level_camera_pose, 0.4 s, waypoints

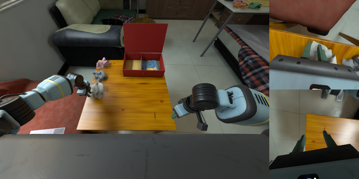R 237 481 141, 0 100 0, -94 0 -33, 59. L -382 664 367, 0 100 1, 2 -1 100, 23. Base. Head 0 58. Camera 1218, 0 85 53, 100 0 0
R559620285500600500406500467059 L404666342500600501502499600023 B500500500 E500500

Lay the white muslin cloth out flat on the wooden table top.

L404666343500600500501500600010
